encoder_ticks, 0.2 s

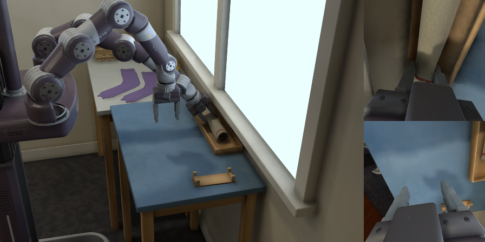R joints -19 47 -1 100 0 33 -72, 478 -50 155, 1 0 -100, 100 1 1, 70. L joints -9 67 39 26 -34 12 -47, 703 110 37, 61 2 -79, -79 -3 -61, 39. Torso joints 809. Base. Camera 199 -1507 989, 20 84 -50, 98 -22 1
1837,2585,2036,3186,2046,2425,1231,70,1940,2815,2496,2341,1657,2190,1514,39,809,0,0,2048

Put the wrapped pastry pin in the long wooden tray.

1837,2585,2036,3186,2046,2425,1230,70,1941,2830,2487,2334,1657,2190,1513,0,809,0,0,2048
